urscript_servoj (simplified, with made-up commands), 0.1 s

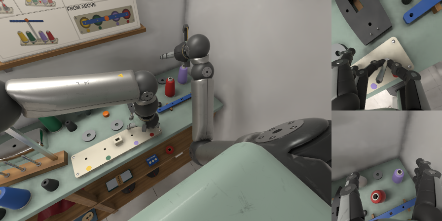R joints 22 4 23 122 -15 -90 98, 623 -436 209, 76 -27 -58, -33 -94 0, 126, tips 0 -75 145, 23 74 147, 0 74 147, -23 74 147. L joints 96 -13 -105 89 -73 -11 -118, 462 -166 35, 29 -7 -96, -62 -77 -13, 1, tips 0 9 143, 23 -78 145, 0 -10 147, -23 -78 145. Torso joints 668. Base. Camera 118 -43 589, 53 -34 -78, -54 -84 0
right: servoj([0.3920, 0.0762, 0.4099, 2.1280, -0.2581, -1.5711, 1.7148])
right: rq_move(0)
right: set_thumb([0.000, -0.075, 0.145])
right: set_index([0.023, 0.074, 0.147])
right: set_middle([0.000, 0.074, 0.147])
right: set_ring([-0.023, 0.074, 0.147])
left: servoj([1.6813, -0.2335, -1.8350, 1.5449, -1.2753, -0.1884, -2.0559])
left: rq_move(254)
left: set_thumb([0.000, 0.009, 0.143])
left: set_index([0.023, -0.078, 0.145])
left: set_middle([0.000, -0.010, 0.147])
left: set_ring([-0.023, -0.078, 0.145])
set_torso([0.668])
set_base([0.000, 0.000, 0.0000])

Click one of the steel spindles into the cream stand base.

left: servoj([1.6810, -0.2308, -1.8350, 1.5447, -1.2738, -0.1871, -2.0585])
left: rq_move(255)
left: set_thumb([0.000, -0.012, 0.132])
left: set_middle([0.000, 0.027, 0.123])
set_base([0.000, 0.000, -0.0001])
